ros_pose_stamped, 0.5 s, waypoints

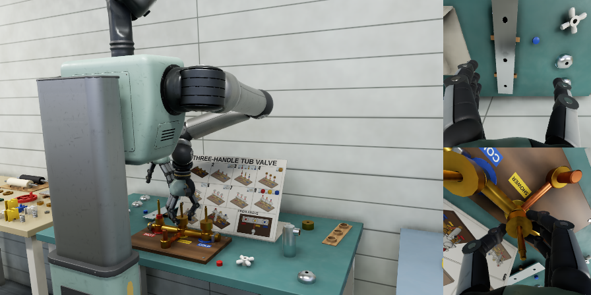R 319 15 81, -4 4 -100, -77 64 5, 38, tips 0 -25 144, 23 24 146, 0 30 147, -23 19 145. L 538 269 135, 1 0 -100, 8 100 0, 126, tips 0 76 145, 23 -73 146, 0 -74 147, -23 -75 147. Base. Camera -732 -697 545, 88 45 -17, 45 -89 -4
right_pose: {position: {x: 0.3189, y: 0.0155, z: 0.0805}, orientation: {x: 0.423, y: -0.906, z: -0.025, w: 0.010}}
right_gripper: {position: 0.0379}
right_thumb: {thumb_x: 0.0000, thumb_y: -0.0253, thumb_z: 0.1443}
right_index: {index_x: 0.0230, index_y: 0.0238, index_z: 0.1463}
right_middle: {middle_x: 0.0000, middle_y: 0.0303, middle_z: 0.1473}
right_ring: {ring_x: -0.0230, ring_y: 0.0186, ring_z: 0.1451}
left_pose: {position: {x: 0.5375, y: 0.2689, z: 0.1352}, orientation: {x: 0.042, y: 0.999, z: 0.000, w: 0.005}}
left_gripper: {position: 0.1261}
left_thumb: {thumb_x: 0.0000, thumb_y: 0.0756, thumb_z: 0.1448}
left_index: {index_x: 0.0230, index_y: -0.0734, index_z: 0.1465}
left_middle: {middle_x: 0.0000, middle_y: -0.0741, middle_z: 0.1466}
left_ring: {ring_x: -0.0230, ring_y: -0.0745, ring_z: 0.1466}
base: {forward: 0.0000, left: 0.0000, turn_left: 0.000}

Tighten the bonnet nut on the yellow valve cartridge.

right_pose: {position: {x: 0.3163, y: 0.0099, z: 0.0806}, orientation: {x: -0.117, y: -0.993, z: -0.024, w: -0.004}}
right_gripper: {position: 0.0223}
right_thumb: {thumb_x: 0.0000, thumb_y: -0.0166, thumb_z: 0.1417}
right_index: {index_x: 0.0230, index_y: 0.0193, index_z: 0.1452}
right_middle: {middle_x: 0.0000, middle_y: 0.0184, middle_z: 0.1447}
left_pose: {position: {x: 0.5372, y: 0.2690, z: 0.1350}, orientation: {x: 0.042, y: 0.999, z: 0.001, w: 0.005}}
left_thumb: {thumb_x: 0.0000, thumb_y: 0.0750, thumb_z: 0.1455}
left_index: {index_x: 0.0230, index_y: -0.0735, index_z: 0.1464}
left_middle: {middle_x: 0.0000, middle_y: -0.0740, middle_z: 0.1472}
left_ring: {ring_x: -0.0230, ring_y: -0.0742, ring_z: 0.1468}
base: {forward: -0.0001, left: 0.0000, turn_left: 0.000}
